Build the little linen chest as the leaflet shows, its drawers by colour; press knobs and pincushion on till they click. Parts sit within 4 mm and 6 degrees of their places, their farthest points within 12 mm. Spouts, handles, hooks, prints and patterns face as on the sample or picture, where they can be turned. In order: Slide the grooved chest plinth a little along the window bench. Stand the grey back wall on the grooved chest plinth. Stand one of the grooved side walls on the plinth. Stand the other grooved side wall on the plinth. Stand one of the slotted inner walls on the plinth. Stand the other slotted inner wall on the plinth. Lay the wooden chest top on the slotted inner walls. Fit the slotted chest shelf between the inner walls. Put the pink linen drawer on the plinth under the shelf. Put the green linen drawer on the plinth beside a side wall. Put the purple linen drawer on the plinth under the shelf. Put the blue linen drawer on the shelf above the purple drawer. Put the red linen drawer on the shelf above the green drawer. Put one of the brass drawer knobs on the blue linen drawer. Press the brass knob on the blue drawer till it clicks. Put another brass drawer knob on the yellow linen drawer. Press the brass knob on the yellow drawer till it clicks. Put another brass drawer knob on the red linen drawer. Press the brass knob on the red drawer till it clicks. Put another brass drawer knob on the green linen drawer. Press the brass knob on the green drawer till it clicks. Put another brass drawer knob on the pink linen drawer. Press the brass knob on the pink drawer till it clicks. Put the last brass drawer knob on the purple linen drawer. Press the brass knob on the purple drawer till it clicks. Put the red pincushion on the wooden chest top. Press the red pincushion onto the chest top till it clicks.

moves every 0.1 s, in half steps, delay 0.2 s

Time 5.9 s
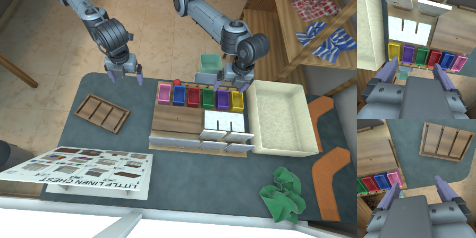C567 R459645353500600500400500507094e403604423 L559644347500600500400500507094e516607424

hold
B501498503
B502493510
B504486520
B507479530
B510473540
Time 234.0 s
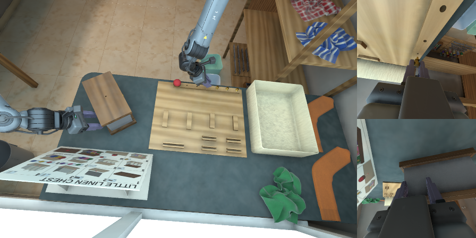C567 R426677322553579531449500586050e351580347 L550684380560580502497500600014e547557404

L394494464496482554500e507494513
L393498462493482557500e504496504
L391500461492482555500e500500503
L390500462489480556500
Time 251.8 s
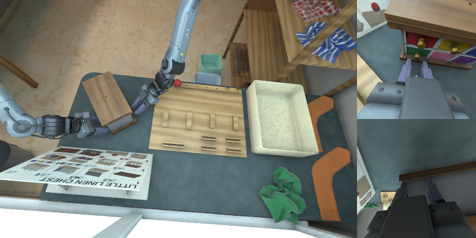C567 R427689322553579532448500586050e361581341 L459690343434564461449500586028e519577404

R503502503 L483500501
R509500505501498499500 L483498495499500501500
R514498511501498496500 L483496492497502503500
R522496515501498496500 L480494489
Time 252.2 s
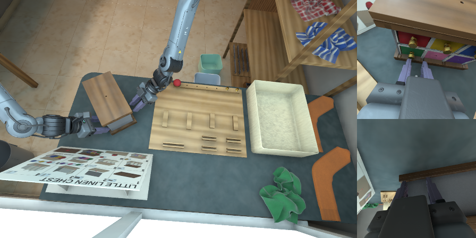C567 R427690322552579532448500586050e361581341 L456690344434564460449500586028e517577405

R528496523503496494500 L473490485497502506500
R538496530505496491500 L463486481496504507500
R545494534505496489500 L455486477495506509500
R553492537505494489500 L450484475
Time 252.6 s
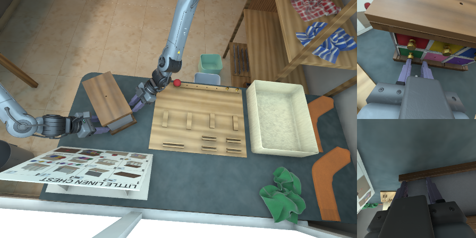C567 R427690322553579532448500585050e361581341 L455690344434564461449500586028e517577405

R554494539 L448482473
R555494538 L447482472
L447484472493506510500
hold
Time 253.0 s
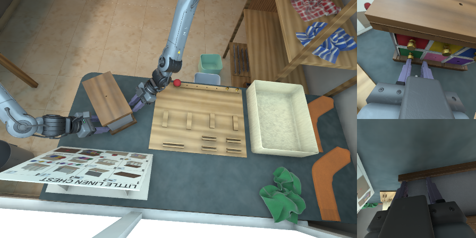C567 R427690323553578533448500585050e361581341 L455689344434564461449500586028e518577406

hold
R556492542507494487500 L443484471
R558492544 L440482471
R561492543
hold
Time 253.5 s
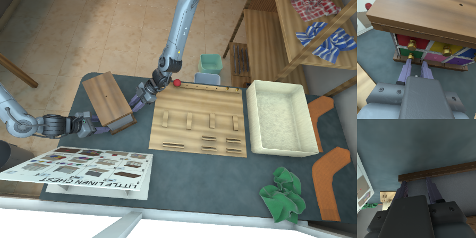C567 R427690322553579533448500585050e361581341 L455690344434564460448500586028e518577406

L440482468
R559494542508494486500
hold
R559492542
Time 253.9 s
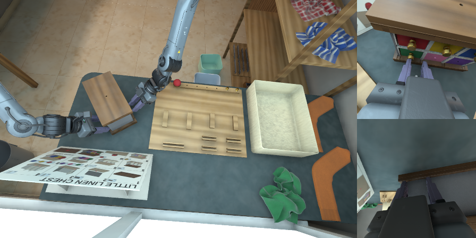C567 R427690322553578533448499585050e362581341 L455690344434564460448500586028e518577406

R556492542 L443484471
R543494533504496490500 L455486477495506509500
R529498519503498494500 L470490485497504506500
R514502511503498497500 L484498493497502503500
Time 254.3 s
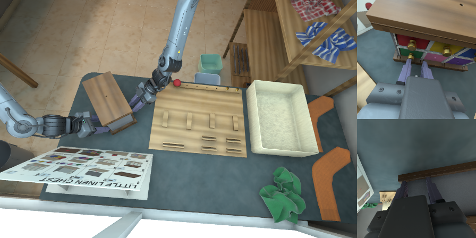C567 R427689322553578533448500585050e361581341 L455689344434564460448500585028e518577406

R501502501501500499500 L497502500499502501500
R489500503501500499500 L513502510500502500500
R478500509 L532500519501502499500
R472500523 L556500528503504494500e540482507
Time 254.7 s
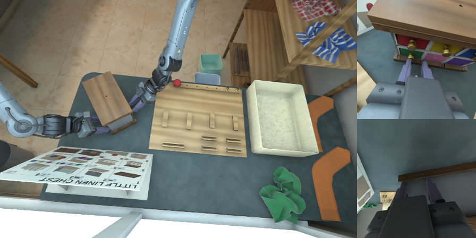C567 R426690323552579533448499585050e361581341 L457690346434564460448500585028e518577407

R470500538500500500500 L576500533505506489500
R470500543 L600498537515510476500
R472500542500502500500e460496534 L614498539522514463500
R477500533 L626496536523518455500
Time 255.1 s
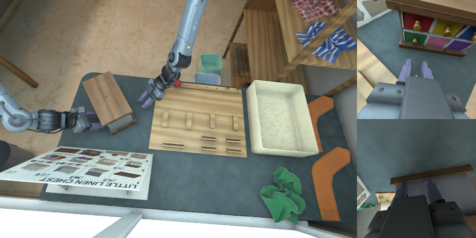C567 R419690331552579533448499585050e354581348 L476689353442576469453500588028e529572409

R482498525 L624496537521518454500
R490500513 L626494536520518453500
L626492536518518451500
L627490532517518450500
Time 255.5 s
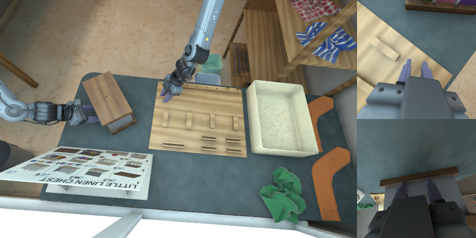C567 R416690336553579532448499586050e349580352 L500688361466593487464500593028e542562409

R501498499 L627490532517518450500
L627490532514518450500e521476489
L627488529513518449500e517480491
L628488527511518447500e513486495
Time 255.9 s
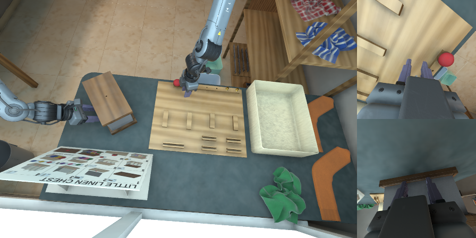C567 R416690335553579532448499586050e349580352 L528686368503600501477500597028e549555408

L628488527508516447500e508490497
L630486529506516447500
L627486526504518449500
L617492525503514456500
